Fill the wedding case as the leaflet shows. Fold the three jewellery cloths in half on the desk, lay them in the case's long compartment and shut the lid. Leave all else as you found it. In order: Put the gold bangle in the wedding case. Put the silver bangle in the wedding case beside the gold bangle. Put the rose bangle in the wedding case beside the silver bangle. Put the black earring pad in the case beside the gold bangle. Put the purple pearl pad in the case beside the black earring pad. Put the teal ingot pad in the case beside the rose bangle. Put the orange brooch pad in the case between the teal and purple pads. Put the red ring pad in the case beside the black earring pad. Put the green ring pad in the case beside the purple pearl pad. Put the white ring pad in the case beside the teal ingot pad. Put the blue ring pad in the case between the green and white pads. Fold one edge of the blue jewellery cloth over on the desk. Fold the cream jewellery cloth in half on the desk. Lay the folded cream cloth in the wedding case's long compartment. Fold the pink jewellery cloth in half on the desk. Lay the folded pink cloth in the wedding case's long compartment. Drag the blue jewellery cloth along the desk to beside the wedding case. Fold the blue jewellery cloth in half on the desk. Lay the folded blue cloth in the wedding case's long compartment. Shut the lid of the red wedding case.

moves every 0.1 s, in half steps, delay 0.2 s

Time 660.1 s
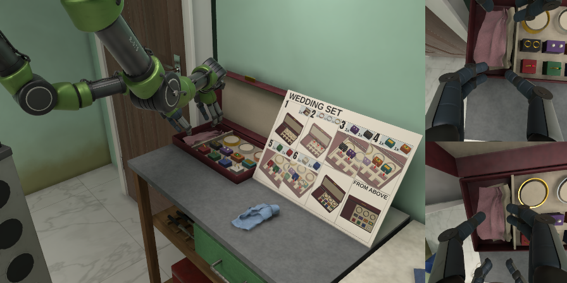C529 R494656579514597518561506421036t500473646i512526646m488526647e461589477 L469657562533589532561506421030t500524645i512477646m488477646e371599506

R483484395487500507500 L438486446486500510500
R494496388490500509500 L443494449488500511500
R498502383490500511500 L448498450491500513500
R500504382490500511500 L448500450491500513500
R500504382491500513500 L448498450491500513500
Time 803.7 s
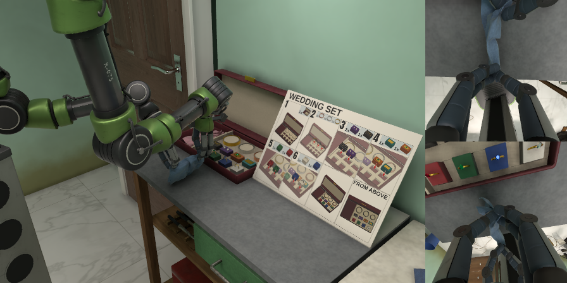C529 R486658521494600496552500414000t500494646i512505647m488506648e447604439 L464658506519597514558501418000t500502645i512498646m488491647e360603490

R477478539503498495500 L479476537503500495500
R474482542503498495500 L477480539
R474484544503498497500 L476484541503500495500
R472484544503498497500 L474486544
R472484544503498497500 L474486542503500497500
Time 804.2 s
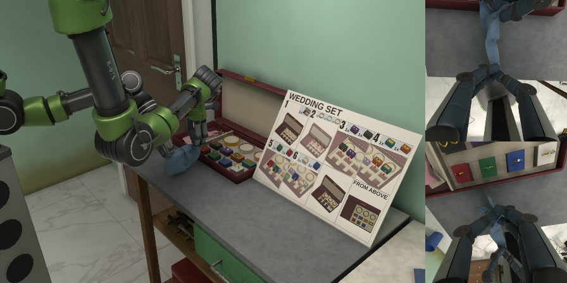C529 R482653529497600497554499416000t500494646i512505647m488506648e447603442 L460652514522596515558500419000t500502645i512498646m488491647e357604490

R474484544503498495500 L476484541503500497500
R474484542503498497500 L476484541503500497500
R474486542503498497500 L474484542503500497500
R474486544503500497500 L474486544503500497500
R474488544503498495500 L474488544503500497500
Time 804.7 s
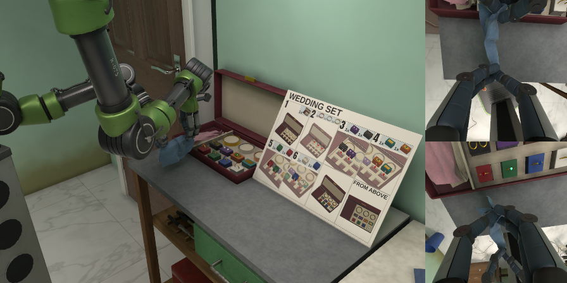C529 R476650539500600499555499416000t500494646i512505647m488506648e448603447 L455649524525595517558500419000t500502645i512498646m488491647e354604491

R475490546503498495500 L476490543503498495500
R475490548505498497500 L478490543503498495500
R477492547505498497500 L479494545503498497500
R479494547503498495500 L479494547505498497500
R479496547503498495500 L480496549
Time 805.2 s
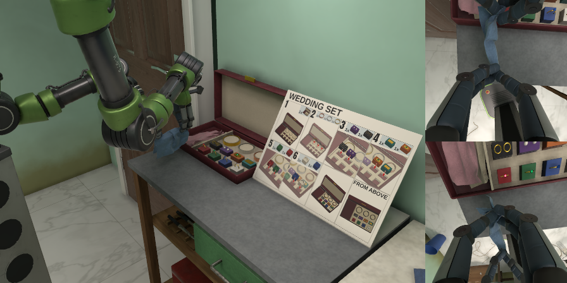C529 R471648550503600502556500417000t500494646i512505647m488506648e449601453 L450646534528594519559500419000t500502645i512498646m488491647e352604491

R479498547503498497500 L480496549503498497500
R479498547503498497500 L480498549503496495500
R481496544503498497500 L479498547
R480496542503498495500 L480496542503498497500
R484496533503498497500 L486496533503498497500
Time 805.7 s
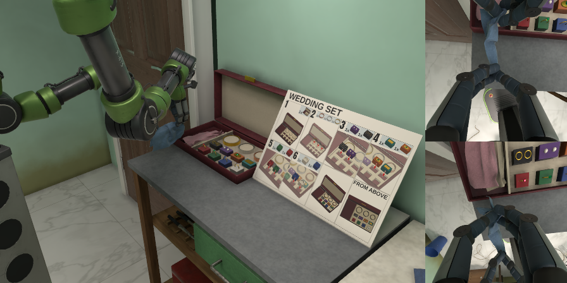C529 R467647560506600503557500418000t500494646i512505647m488506648e449599461 L446646544529593522560500420000t500502645i512498646m488491647e352604492

R488498524503498497500 L489498521
L494498510
L497498503
R499498498
hold
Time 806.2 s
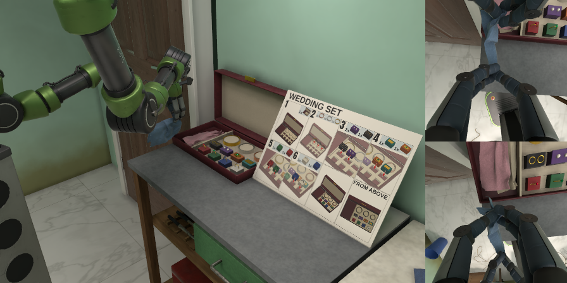C529 R464647567508600505558500419000t500494646i512505647m488506648e449597466 L443646551531592524561500421000t500502645i512498646m488491647e352604493

hold
hold
hold
hold
hold
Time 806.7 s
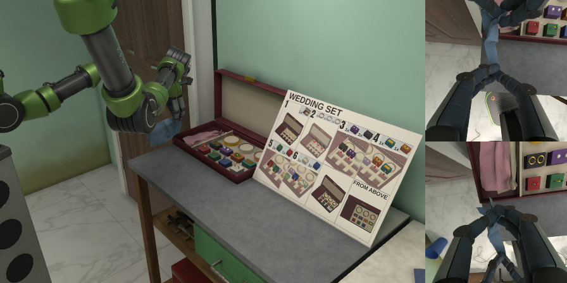C529 R464647567508600505558500419000t500494646i512505647m488506648e449597466 L443646551531592524561500421000t500502645i512498646m488491647e352604493

hold
hold
hold
hold
hold
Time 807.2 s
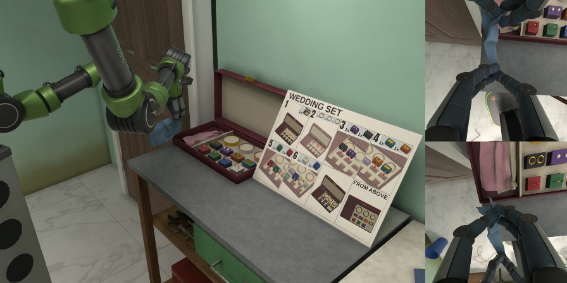C529 R464647567508600505558500419000t500494646i512505647m488506648e449597466 L443646551531592524561500421000t500502645i512498646m488491647e352604493

hold
hold
hold
hold
hold
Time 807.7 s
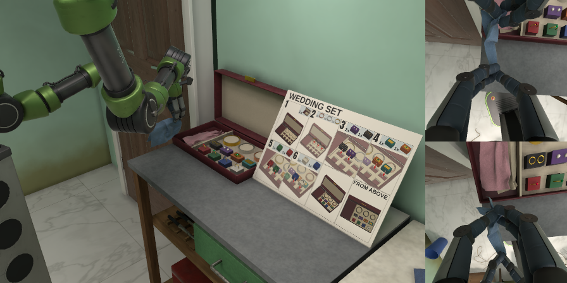C529 R464647567508600505558500419000t500494646i512505647m488506648e449597466 L443646551531592524561500421000t500502645i512498646m488491647e352604493

hold
hold
hold
hold
hold
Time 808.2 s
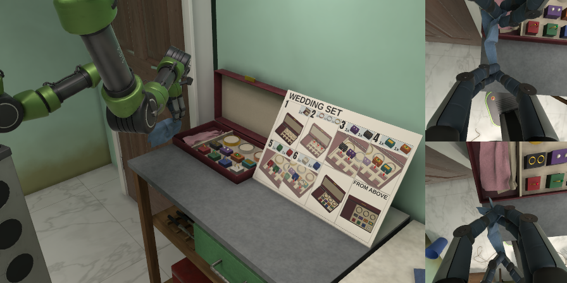C529 R464647567508600505558500419000t500494646i512505647m488506648e449597466 L443646551531592524561500421000t500502645i512498646m488491647e352604493

hold
hold
hold
hold
hold
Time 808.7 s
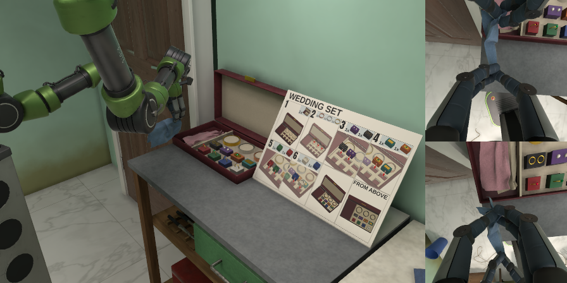C529 R464647567508600505558500419000t500494646i512505647m488506648e449597466 L443646551531592524561500421000t500502645i512498646m488491647e352604493

hold
hold
hold
hold
hold
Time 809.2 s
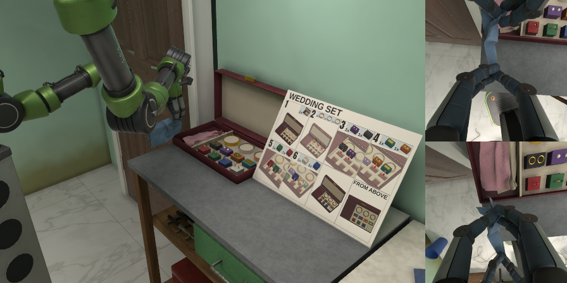C529 R464647567508600505558500419000t500494646i512505647m488506648e449597466 L443646551531592524561500421000t500502645i512498646m488491647e352604493

hold
hold
hold
hold
hold
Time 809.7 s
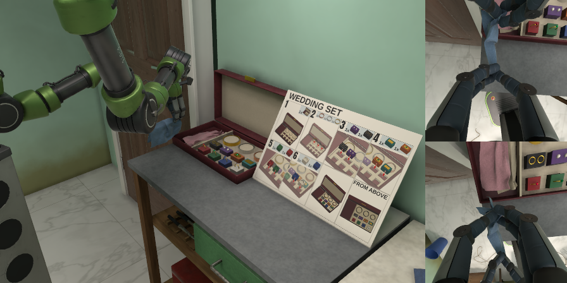C529 R464647567508600505558500419000t500494646i512505647m488506648e449597466 L443646551531592524561500421000t500502645i512498646m488491647e352604493

hold
hold
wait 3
R505498503 L503498503502500499500
R510498508501500498500 L508498508501500498500
R519498518 L519498518503500497500
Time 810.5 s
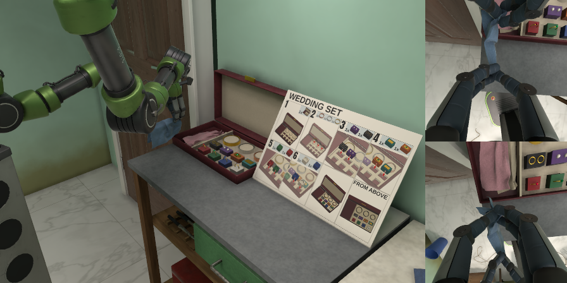C529 R464647567508600505558500419000t500494646i512505647m488506648e449597466 L443646551531592524561500421000t500502645i512498646m488491647e352604493

R525498525503500495500 L525498525503500495500
R530498529505500495500 L530498529505500495500
R530498529504500493500 L530498529505500495500
R530498529504500493500 L533496531505500495500
R531496531506500492500 L532498529504500493500
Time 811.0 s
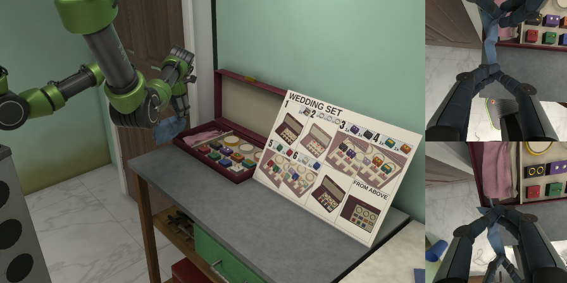C529 R468647572510599507558500419000t500494646i512505647m488506648e450595470 L447645555533591526561500421000t500502645i512498646m488491647e355604496

R530498529 L533496531506500492500
R533498531505500495500 L530498529507500494500
R532498529505500495500 L531498531505500495500
R531498531506500492500 L530500529505500495500
R530500529506500492500 L531500531504500493500
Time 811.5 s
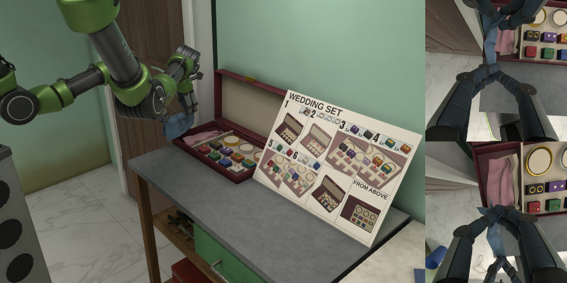C529 R475647579515598510558499419000t500494646i512505647m488506648e453591476 L455645563537588529561500421000t500502645i512498646m488491647e360602501

R530500529506500492500 L532500529506500492500
R532502529505500495500 L532500529506500492500
R531500531505500495500 L530502529506500492500
R532502529504500493500 L530502529
R530504529506500492500 L530504529505500495500
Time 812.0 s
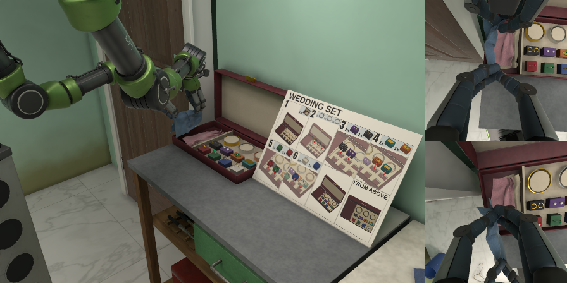C529 R483647586520597514558500419000t500493646i512505647m488506648e456587481 L462646570542585532561500421000t500502645i512498646m488491647e365600506

R525510525 L525508526
R519518518 L520518520
R513526511 L513526511
R509532502501500502500 L509534502
R510532491501500504500 L510536491501500504500
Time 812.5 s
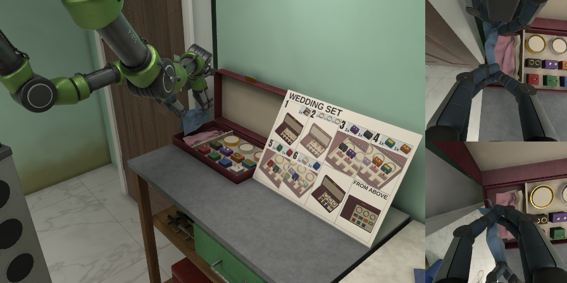C529 R489649592524596516558500419000t500493646i512505647m488506648e459582487 L469647576544583535561501421000t500502645i512498646m488491647e371598511

R513532480502500506500 L514534482502500506500
R520530474502500508500 L518532475502500508500
R522530472502500508500 L520530472502500508500
R522528472502500508500 L521528470502500508500
R521528470502500508500 L521528470502500508500
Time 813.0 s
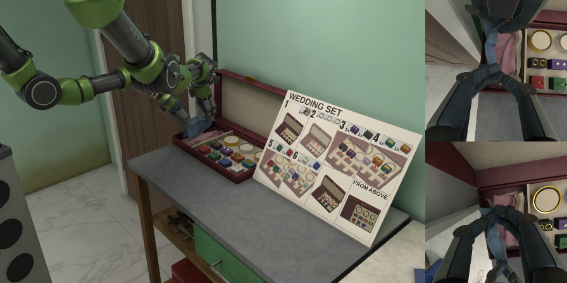C529 R492657591521596517558502419000t500493646i512505647m488506648e462580488 L472655575542584535561503421000t500502645i512498646m488491647e373596512

R519528470502500508500 L522528472502500508500
R520526472502498508500 L520528474502500508500
R517522477502498506500 L515522478
R512514482501500504500 L510516483501500504500
L506506490
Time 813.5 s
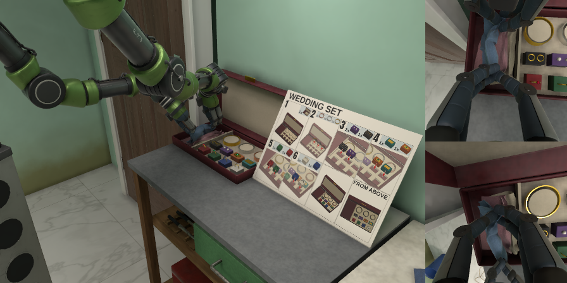C529 R497664585515597518558507419000t500493646i512505647m488506648e465581486 L477662569537586537561508421000t500502645i512498646m488491647e378595511

L500502494
R497498497
L498498499
hold
hold
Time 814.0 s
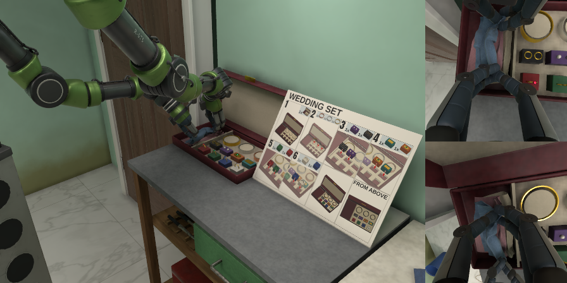C529 R499666583513597519558508419000t500493646i512505647m488506648e466581485 L478665567535586537561509421000t500502645i512498646m488491647e379595511

hold
hold
hold
hold
hold
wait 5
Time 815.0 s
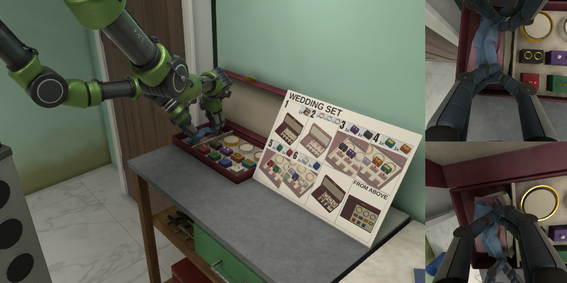C529 R499666583513597519558508419000t500493646i512505647m488506648e466581485 L478665567535586537561509421000t500502645i512498646m488492647e379594511

hold
hold
hold
hold
hold
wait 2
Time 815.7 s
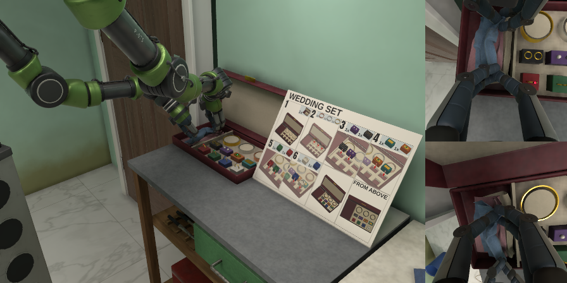C529 R499666583513597519558508419000t500493646i512505647m488506648e466581485 L478665567535586537561509421000t500502645i512498646m488492647e379594511

hold
hold
hold
hold
hold
hold
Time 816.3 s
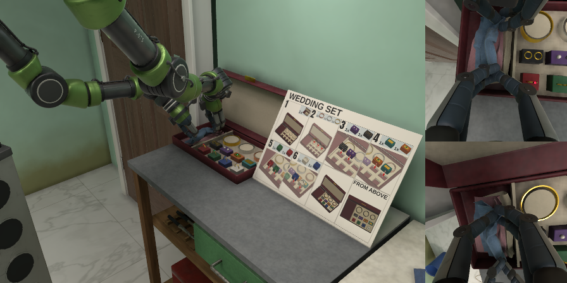C529 R499666583513597519558508419000t500493646i512505647m488506648e466581485 L478665567535586537561509421000t500502645i512498646m488492647e379594511

hold
hold
hold
hold
hold
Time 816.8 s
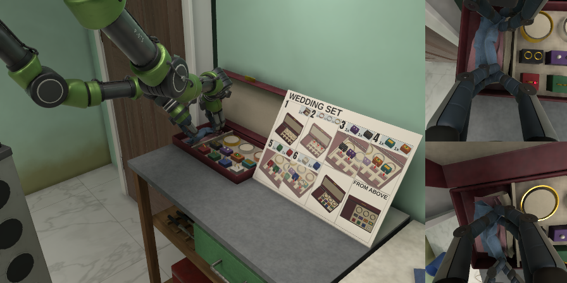C529 R499666583513597519558508419000t500493646i512505647m488506648e466581485 L478665567535586537561509421000t500502645i512498646m488492647e379594511

hold
hold
hold
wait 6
R499500498503500503500 L499502498502500501500
R499504498505500505500 L499506498503500505500
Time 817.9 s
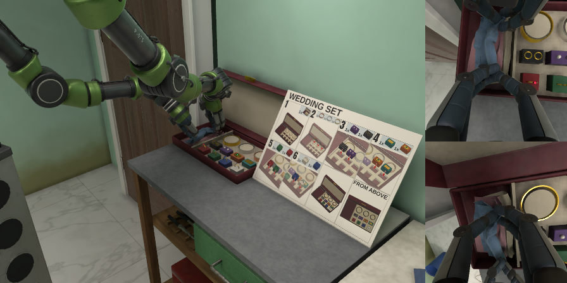C529 R499666583513597519558508419000t500493646i512505647m488506648e466581485 L478665567535586537561509421000t500502645i512498646m488492647e379594511

R501506498508500506500 L499510498506500507500
R501510496508500506500 L499512498506498509500
R501508496508500506500 L499514496506498509500
R499508498506500507500 L499510496506500507500
L499506496
